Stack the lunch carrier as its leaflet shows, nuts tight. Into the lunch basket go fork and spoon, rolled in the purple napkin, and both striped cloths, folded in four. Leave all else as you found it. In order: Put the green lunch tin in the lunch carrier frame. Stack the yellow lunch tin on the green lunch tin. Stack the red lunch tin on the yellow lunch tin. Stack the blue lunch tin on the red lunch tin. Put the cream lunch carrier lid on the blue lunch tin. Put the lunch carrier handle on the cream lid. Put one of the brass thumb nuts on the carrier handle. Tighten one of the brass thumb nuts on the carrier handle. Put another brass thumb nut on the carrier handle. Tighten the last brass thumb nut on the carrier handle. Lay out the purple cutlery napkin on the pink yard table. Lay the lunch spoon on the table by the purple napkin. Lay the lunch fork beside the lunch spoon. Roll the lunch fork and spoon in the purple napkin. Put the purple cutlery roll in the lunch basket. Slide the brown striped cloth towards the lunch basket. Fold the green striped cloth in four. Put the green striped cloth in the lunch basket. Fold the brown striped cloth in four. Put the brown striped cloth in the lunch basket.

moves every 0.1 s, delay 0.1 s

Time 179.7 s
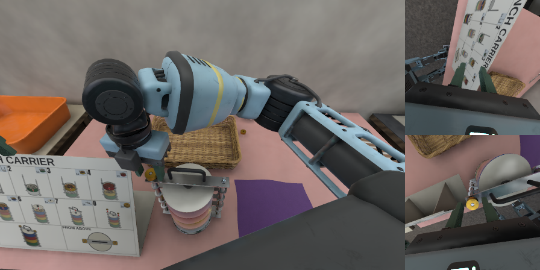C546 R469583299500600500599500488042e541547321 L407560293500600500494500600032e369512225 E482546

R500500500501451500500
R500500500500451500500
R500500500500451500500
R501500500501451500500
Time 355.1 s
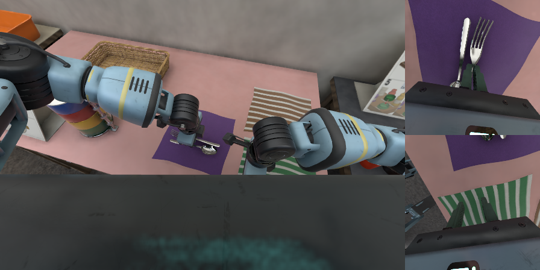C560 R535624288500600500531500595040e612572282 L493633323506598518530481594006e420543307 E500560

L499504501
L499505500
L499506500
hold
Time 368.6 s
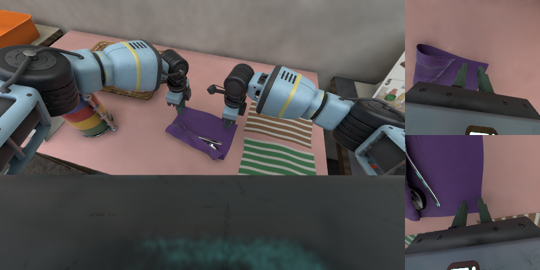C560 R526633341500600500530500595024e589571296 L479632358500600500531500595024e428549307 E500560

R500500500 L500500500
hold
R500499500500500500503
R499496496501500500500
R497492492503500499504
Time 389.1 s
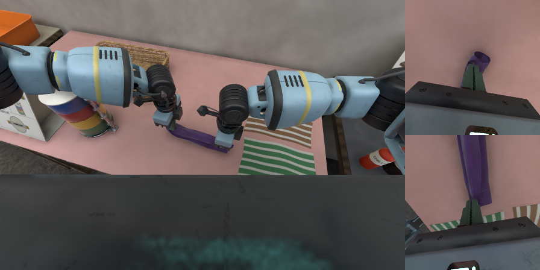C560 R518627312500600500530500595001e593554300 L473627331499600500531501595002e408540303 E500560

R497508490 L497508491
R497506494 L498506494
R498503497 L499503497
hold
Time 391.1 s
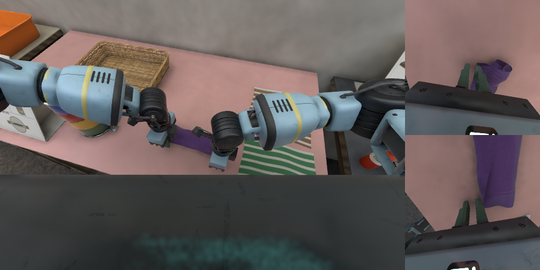C560 R514634300500600500531500595015e589560300 L468634318500600500530500595014e402542301 E500560

R497501488e497503500 L497501489
R497500489e497502501 L497499488
R497498488500500500505e497502501 L496498488500500500506
R497493490e497498501 L496493490
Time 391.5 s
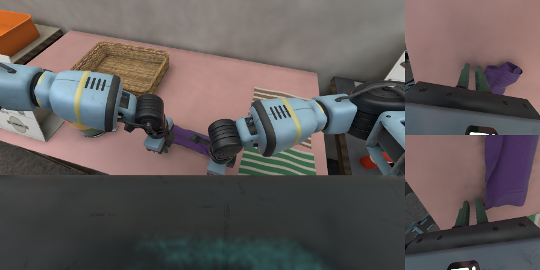C560 R512634294500600500531500595015e588561300 L467634313500600500530500595014e400542300 E500560

R497488492500500500513 L498488493500500500510
R498485495 L499485495
R499485497 L499485497
R500491499 L500490499
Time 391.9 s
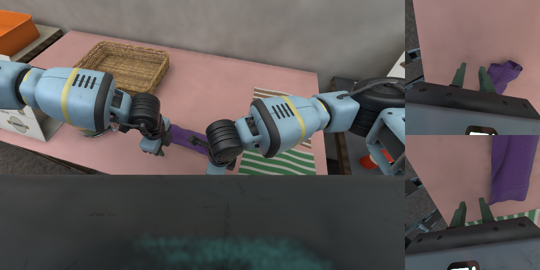C560 R511629291500600500531500595030e587560301 L466629310500600500530500595030e398539299 E500560

R500497500
hold
hold
R499499503 L499492500
R498498507500500500504 L498483500
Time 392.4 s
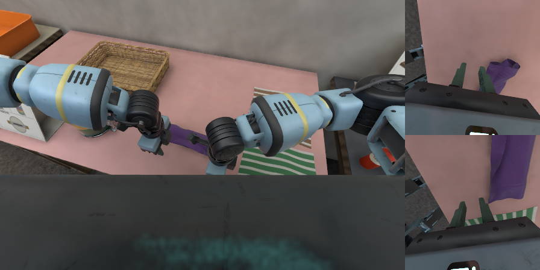C560 R511628291500600500531500595030e587558301 L466627310500600500530500595030e397538298 E500560

R498497512 L497475500
R497497514500500500503 L497468501500500500503e493480495
R496497516 L497463500e494476494
R496497518 L496461500
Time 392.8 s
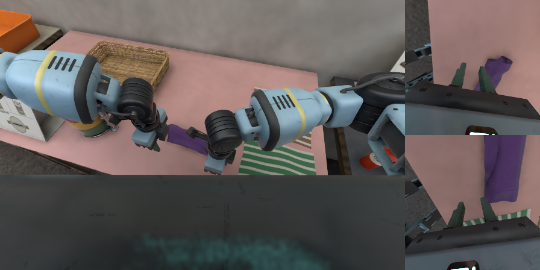C560 R511626296500600500531500595037e586557302 L465616310500600500530500595033e394531296 E500560

R495497518 L494460501
R494498517500500500504 L491461501
R492499517 L490461501
R492500517 L488461502e489481486
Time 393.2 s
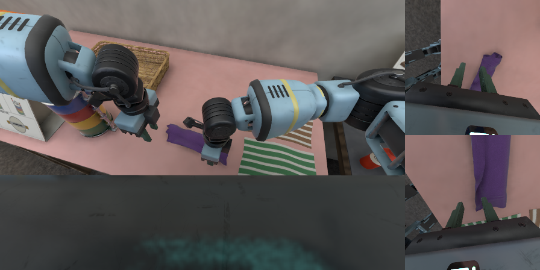C560 R508625303500600500531500595041e584556303 L462599311500600500530500595033e390522292 E500560

R492500517 L487462502e488482485
R491500517500500500503 L487462502e489485486
R491501517 L486463503e490485485
R491501517 L484464504
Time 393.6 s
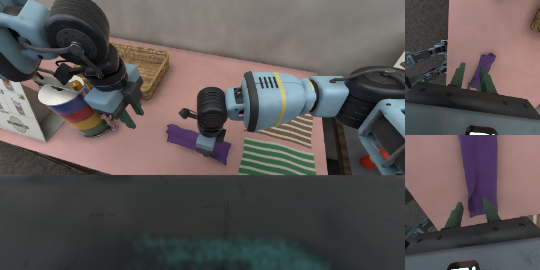C560 R505625311500600500531500595044e580556304 L457582311500600500530500595033e384515285 E500560

R492501517 L480467505499499500500
R492501517500500501503 L476470506499497500500
R491503516 L473473508500496500500
R492504515 L472474509500496501500
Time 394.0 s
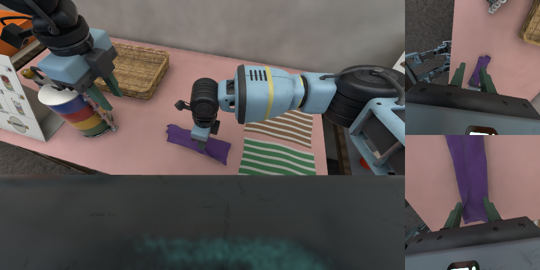C560 R501626319500600500531501595047e576556305 L448567314500600500528500596033e378511278 E500560

R493504514e489498502 L474477508500496501500
R494504511 L478481507500497500500
R496503509 L483486506500498500500
R497503505 L489490504
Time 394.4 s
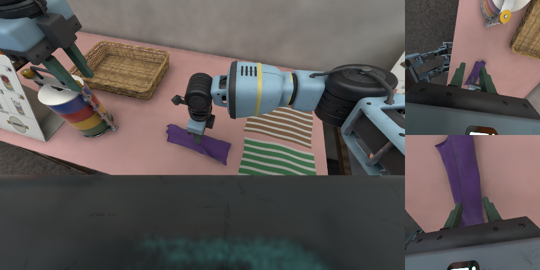C560 R498627325500600500530501595047e571556305 L437556317500600500523500597033e374510272 E500560

R499501503 L495495502
L498499501500499500500
hold
L500500500
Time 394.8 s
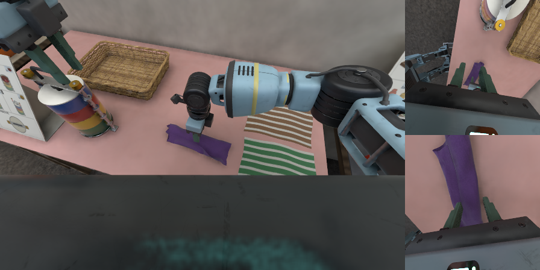C560 R497628326500600500530501595047e570556305 L434554318500600500522500598033e373510271 E500560

R500501500
R500503500
R500505500
R500505500
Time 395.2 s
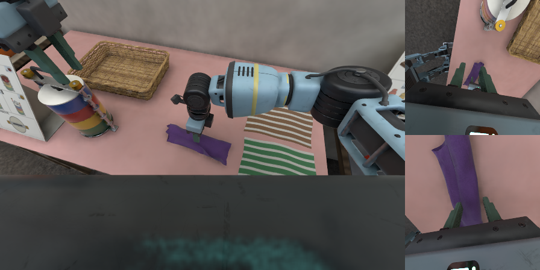C560 R497629326500600500530500595047e570557305 L434554318500600500521500598033e373510271 E500560

R500505499
R500506499
R499506499
R499506500
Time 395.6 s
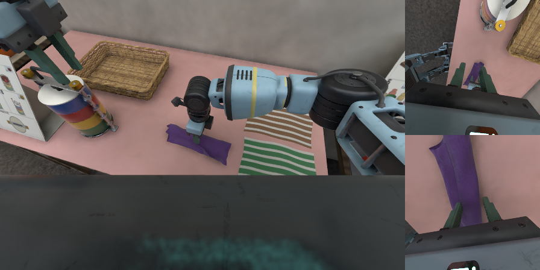C560 R497631326500600500530500595047e570558305 L434554318500600500521500598033e373510271 E500560

R500506500
R500506499
R500505499
R500505499
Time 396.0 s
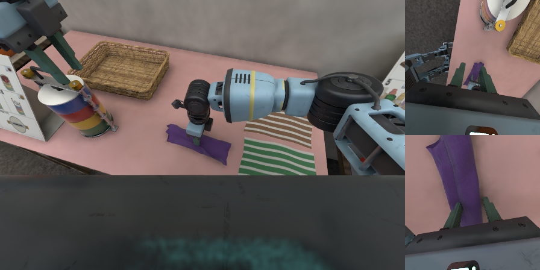C560 R497634326500600500530500595047e569560304 L434554318500600500521500598033e373510271 E500560

R500506500
R500506500
hold
hold
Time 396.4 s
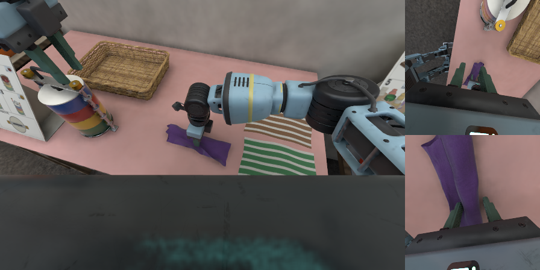C560 R497636326500600500530500595047e569561304 L434554318500600500521500598033e373510271 E500560

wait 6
R499500499500500500497
R499500498
R499500498500500500497
R500500498
